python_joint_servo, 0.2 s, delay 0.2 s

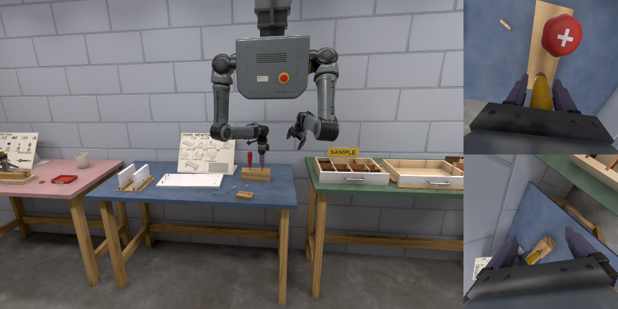R joints -38 1 -12 130 -3 -60 -125, 313 -131 263, 50 22 -84, -55 -66 -50, 94. L joints -9 7 -31 96 -13 -85 -44, 306 71 131, 0 0 -100, 100 4 0, 50. Torso joints 698. Base. Camera -1364 -53 748, 93 18 -32, 18 -98 -4
right.servo_j([-0.670, 0.017, -0.209, 2.267, -0.056, -1.047, -2.181])
right.gripper.move(0.094)
left.servo_j([-0.163, 0.118, -0.537, 1.684, -0.223, -1.484, -0.764])
left.gripper.move(0.050)
torso.move(0.698)
base.move(0.000, 0.000, 0.000)

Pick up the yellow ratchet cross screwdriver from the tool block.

right.servo_j([-0.670, 0.017, -0.208, 2.267, -0.059, -1.047, -2.180])
left.servo_j([-0.157, 0.123, -0.544, 1.661, -0.220, -1.460, -0.760])
left.gripper.move(0.010)
